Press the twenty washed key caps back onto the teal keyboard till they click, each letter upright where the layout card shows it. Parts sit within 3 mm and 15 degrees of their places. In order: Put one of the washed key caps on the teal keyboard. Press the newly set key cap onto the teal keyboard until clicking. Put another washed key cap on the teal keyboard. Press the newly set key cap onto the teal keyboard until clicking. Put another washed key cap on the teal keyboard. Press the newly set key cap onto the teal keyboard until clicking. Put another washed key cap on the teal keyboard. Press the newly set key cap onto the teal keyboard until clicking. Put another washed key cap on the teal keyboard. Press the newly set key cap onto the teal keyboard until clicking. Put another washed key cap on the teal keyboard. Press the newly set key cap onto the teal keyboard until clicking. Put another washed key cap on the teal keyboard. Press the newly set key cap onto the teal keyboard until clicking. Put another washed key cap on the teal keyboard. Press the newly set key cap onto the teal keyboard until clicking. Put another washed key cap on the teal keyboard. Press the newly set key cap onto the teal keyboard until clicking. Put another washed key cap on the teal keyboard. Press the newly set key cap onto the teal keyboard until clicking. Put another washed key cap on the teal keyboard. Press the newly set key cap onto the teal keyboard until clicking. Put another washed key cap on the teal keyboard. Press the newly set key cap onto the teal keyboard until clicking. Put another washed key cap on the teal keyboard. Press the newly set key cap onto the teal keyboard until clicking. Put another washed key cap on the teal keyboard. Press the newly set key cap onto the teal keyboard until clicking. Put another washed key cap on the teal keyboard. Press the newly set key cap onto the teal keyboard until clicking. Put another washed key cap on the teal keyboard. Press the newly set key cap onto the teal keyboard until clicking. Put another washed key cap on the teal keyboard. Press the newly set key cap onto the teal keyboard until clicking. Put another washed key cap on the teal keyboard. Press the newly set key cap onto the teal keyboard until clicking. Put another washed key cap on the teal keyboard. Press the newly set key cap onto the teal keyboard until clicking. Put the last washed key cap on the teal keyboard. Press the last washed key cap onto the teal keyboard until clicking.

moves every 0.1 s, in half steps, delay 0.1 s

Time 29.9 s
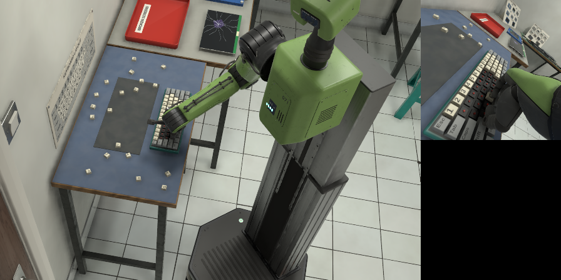C552 R504874543501600499518501598009t517530606i518564606m506543574r490541566e559805556

Ri499501503
Ri499501504
R497506496i499502504
R501490498500500500500i499502504
R503474504502498501500t500495500i499507503
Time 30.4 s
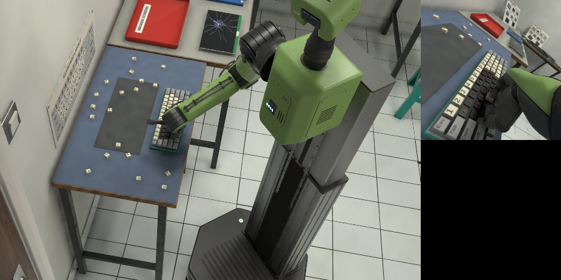C552 R504873543501600499518501598009t517530606i518564607m506543574r490541566e559805557

R500468525505488503500t499492500i499509500
R498474545506478506500t499493500i499506498
R496486566506472506500i500502498
R493494580508468507500
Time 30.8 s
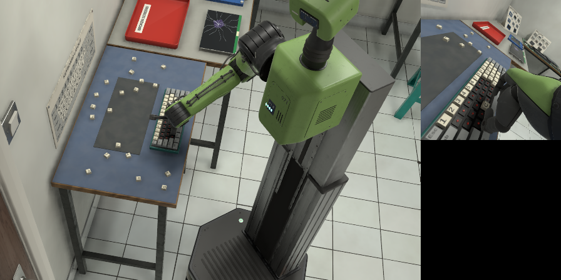C552 R504868548499600502510498599020t517523606i516572609m506543574r490541566e560801563

R490500588506464506500
R489500590506464506500
R488500589504466505500
R486498588505466503500
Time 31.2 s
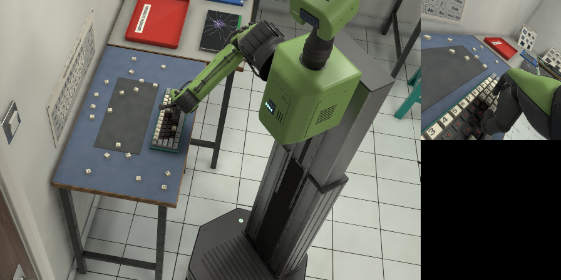C552 R502868569493600507482492598021t517522606i517572608m506543574r490541566e559782581

R485496585504468502500
R484496583503472499500
R485500578501474498500
R482500579499476497500
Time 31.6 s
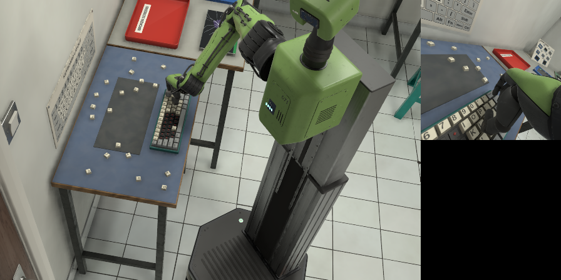C552 R499868584491599507463490592021t517522606i517572608m506543574r490541566e554769589

R480500582498476495500
R477500588498474492500
R475500596497474489500
R474500597497474489500
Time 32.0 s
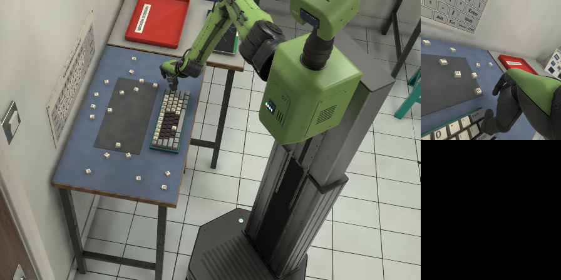C552 R495868602495600504446494584021t517522606i517572608m506543574r490541566e545758592

R477498592496474491500
R484494583497476494500
R488490576497478494500
R493490567497480496500
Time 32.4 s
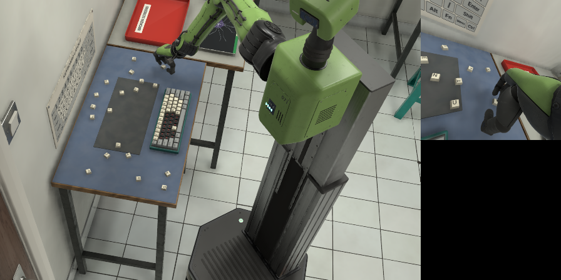C552 R491867623502600500430501571021t517522606i517572608m506543574r490541566e542756592

R496490553498484499500
R499492536498488499500
R499496518
R499498506
